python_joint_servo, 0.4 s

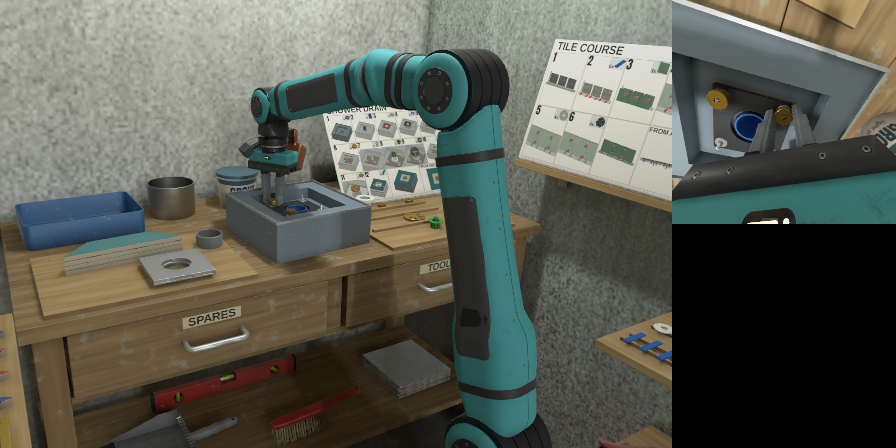R joints -6 11 94 0 75 64, 757 75 89, 0 0 -100, 85 52 0, 24. Camera -466 682 517, 79 -51 -34, -53 -85 3
arm.servo_j([-0.106, 0.190, 1.645, 0.001, 1.306, 1.125])
arm.gripper.move(0.024)

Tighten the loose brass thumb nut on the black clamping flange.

arm.servo_j([-0.105, 0.190, 1.644, 0.002, 1.305, 2.160])
arm.gripper.move(0.013)
